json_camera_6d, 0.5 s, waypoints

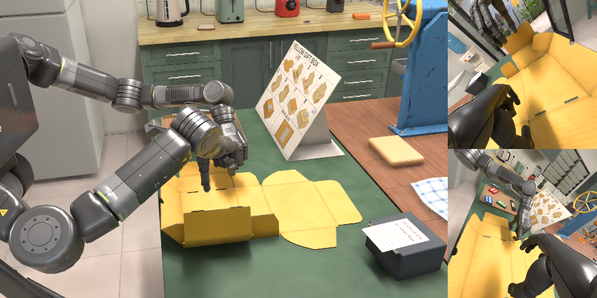R -24 58 966, 4 79 61, 32 -58 74, 71, tips 15 5 124, 24 90 125, 6 92 125, -10 40 66, -21 39 59. L 10 64 1185, 5 90 43, -29 -40 87, 28, tips 16 -17 106, 16 -77 108, 6 -44 74, -10 -40 66, -21 -39 59. Base. Camera 688, -3 -87 -49
{"right": {"position": [-0.024, 0.058, 0.966], "rotation": [-0.945, -0.166, 0.281, 0.324, -0.584, 0.745], "gripper": 0.071, "thumb": [0.015, 0.005, 0.124], "index": [0.024, 0.090, 0.125], "middle": [0.006, 0.092, 0.125], "ring": [-0.010, 0.040, 0.066], "little": [-0.021, 0.039, 0.059]}, "left": {"position": [0.010, 0.064, 1.185], "rotation": [-0.956, 0.170, -0.239, -0.288, -0.403, 0.869], "gripper": 0.028, "thumb": [0.016, -0.017, 0.106], "index": [0.016, -0.077, 0.108], "middle": [0.006, -0.044, 0.074], "ring": [-0.010, -0.040, 0.066], "little": [-0.021, -0.039, 0.059]}, "base": [0.000, 0.000, 0.000]}

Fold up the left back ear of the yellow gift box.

{"right": {"position": [-0.032, 0.074, 1.004], "rotation": [-0.762, -0.314, 0.566, 0.646, -0.420, 0.637], "gripper": 0.071, "thumb": [0.015, 0.004, 0.124], "index": [0.024, 0.089, 0.125], "middle": [0.007, 0.090, 0.125], "ring": [-0.010, 0.040, 0.066], "little": [-0.021, 0.039, 0.059]}, "left": {"position": [0.052, 0.044, 1.226], "rotation": [-0.936, 0.196, -0.294, -0.347, -0.355, 0.868], "gripper": 0.028, "thumb": [0.016, -0.017, 0.107], "index": [0.016, -0.077, 0.108], "middle": [0.006, -0.044, 0.074], "ring": [-0.010, -0.040, 0.066], "little": [-0.021, -0.039, 0.060]}, "base": [0.000, 0.000, 0.000]}
